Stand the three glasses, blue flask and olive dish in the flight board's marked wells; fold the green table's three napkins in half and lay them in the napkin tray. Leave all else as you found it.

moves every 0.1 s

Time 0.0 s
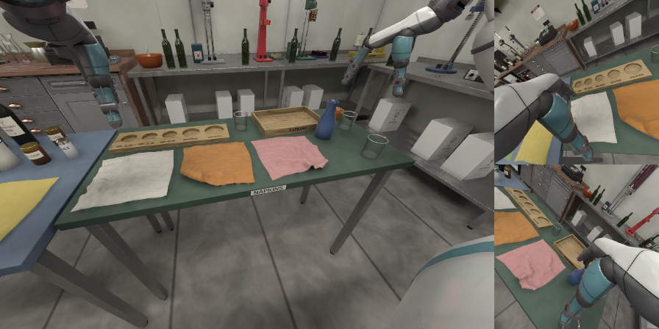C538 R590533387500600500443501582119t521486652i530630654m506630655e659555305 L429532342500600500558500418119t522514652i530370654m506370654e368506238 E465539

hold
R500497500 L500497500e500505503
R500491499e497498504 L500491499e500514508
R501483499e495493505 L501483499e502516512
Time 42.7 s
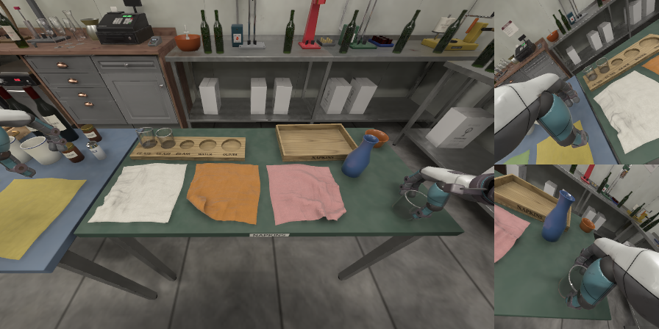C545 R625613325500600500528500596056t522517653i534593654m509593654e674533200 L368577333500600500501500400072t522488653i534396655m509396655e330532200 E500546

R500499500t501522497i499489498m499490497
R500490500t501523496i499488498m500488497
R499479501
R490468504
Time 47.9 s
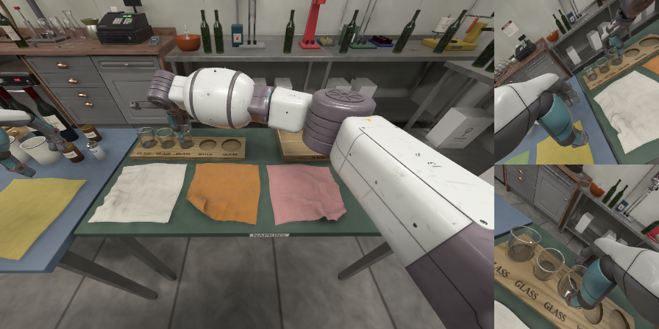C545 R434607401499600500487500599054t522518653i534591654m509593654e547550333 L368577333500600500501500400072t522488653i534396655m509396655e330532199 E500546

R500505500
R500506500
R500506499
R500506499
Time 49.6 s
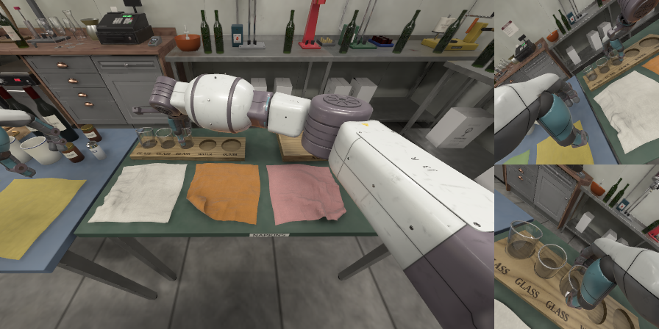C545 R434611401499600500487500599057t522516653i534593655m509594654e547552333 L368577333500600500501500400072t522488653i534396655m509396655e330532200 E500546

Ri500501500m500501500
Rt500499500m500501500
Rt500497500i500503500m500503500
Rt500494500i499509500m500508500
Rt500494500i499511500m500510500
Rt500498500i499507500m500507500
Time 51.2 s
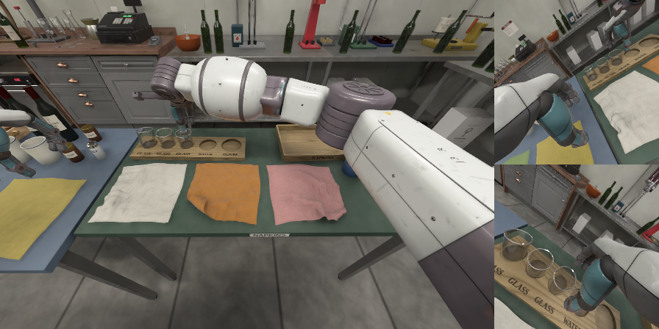C545 R443598400499600501488499599079t521508653i533608655m509608654e557546334 L368577333500600500501500400072t522488653i534396655m509396655e330532200 E500546

R557492489499503500500e554497496
R557491489499503499500e554497493
R556491489499502499500e552495491
R557491488499503499500e553496488
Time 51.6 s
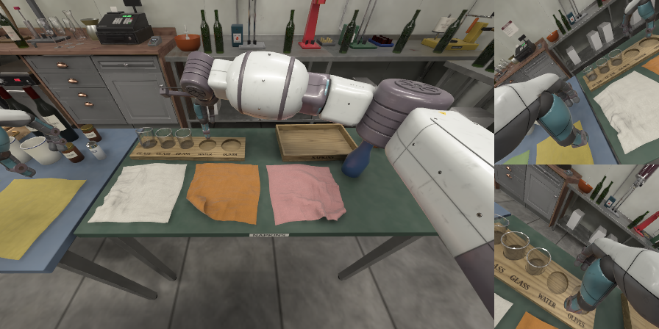C545 R466594395500600501492499600079t521508653i533608655m509608654e579545331 L368577333500600500501500400072t522488653i534396655m509396655e330532199 E500546

R557491488499503500500e552496486
R557491488499503500500e550496484
R557492489499503500500e551496481
R557491489499503499500e549494479
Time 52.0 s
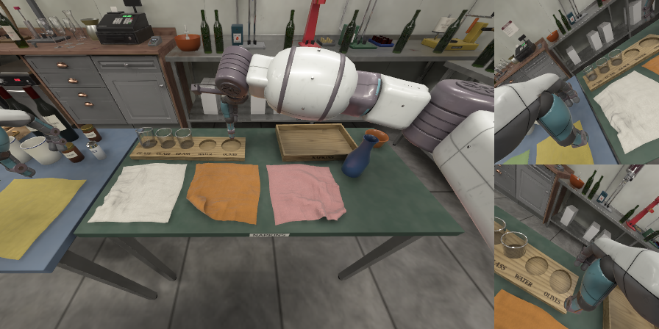C545 R486590391499600501495499600079t521508653i533608655m509608654e601543325 L368577333500600500501500400072t522488653i534396655m509396655e330532199 E500546

R557492489499503499500e547495477
R556491489499503499500e546496475
R556492488499503500500e544496473
R556492489499503500500e545495470
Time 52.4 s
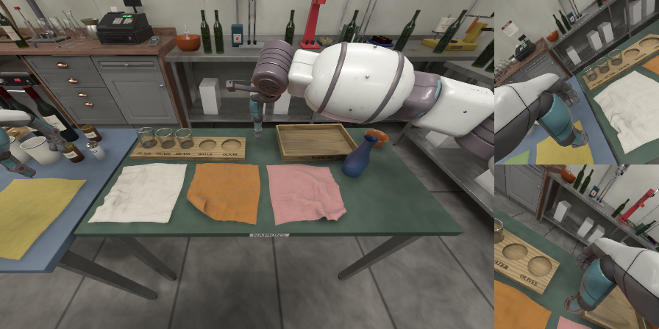C545 R513587386500600501500499600079t521508653i533608655m509608654e620542315 L368577333500600500501500400072t522488653i534396655m509396655e330532199 E500546

R556491489e543495468
R556491489499502499500e541496467
R556491488499503499500e538495466
R556491489499503500500e536495464
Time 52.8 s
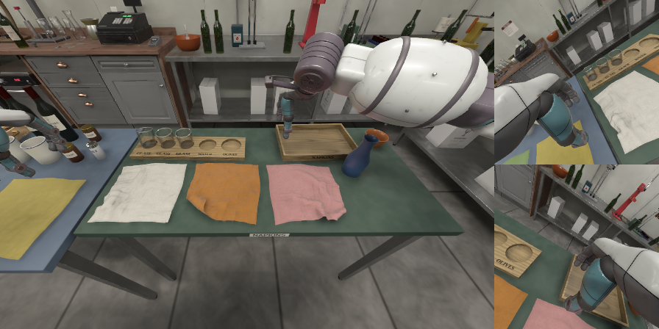C545 R536583381500600500503500600079t521508653i533608655m509608654e638539301 L368576333500600500501500400072t522488653i534396655m509396655e330532199 E500546

R556490489500503500500e537495460
R557491489500503500500e533496460
R556491488499503500500e530496460
R556491489499503500500e529496459
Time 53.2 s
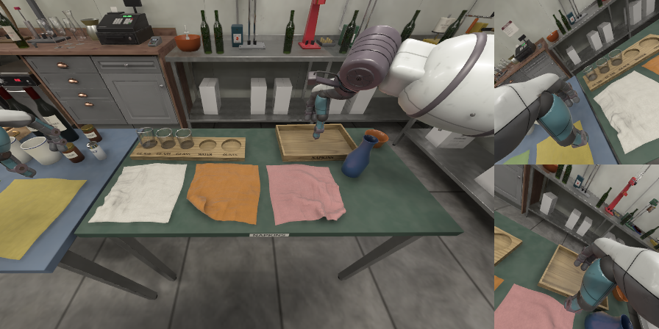C545 R559580377500600500508500600079t521508653i533608655m509608654e652538284 L368577333500600500501500400072t522488653i534396655m509396655e330532200 E500546

R556491489500503499500e527496458
R556492489500503499500e525497457
R556489489500503500500e522495457
R556493488499503500500e519497459
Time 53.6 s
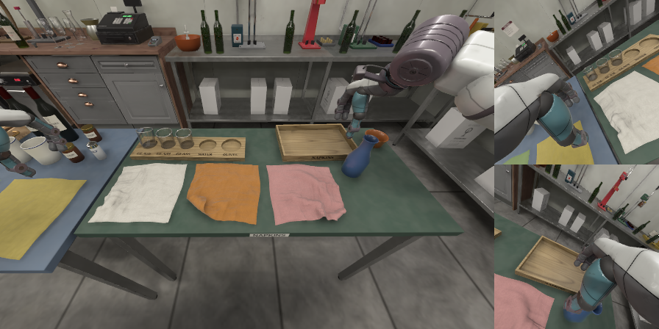C545 R582576373500600500512500599079t521508653i533608655m509608654e663537267 L368577333500600500501500400072t522488653i534396655m509396655e330532200 E500546

R554495489500503500500e516498461
R548499491e514498463
R533507494500502500500e508501476
R516515497e505503486
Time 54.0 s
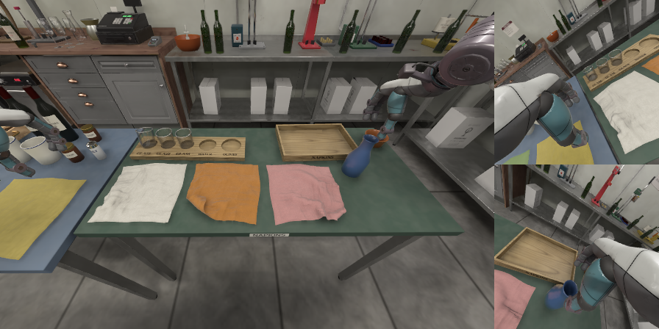C545 R601575369500600500515500599079t521508653i533608655m509608654e669536252 L368576333500600500501500400072t522488653i534396655m509396655e330532200 E500546

R504514499
hold
hold
R500500500
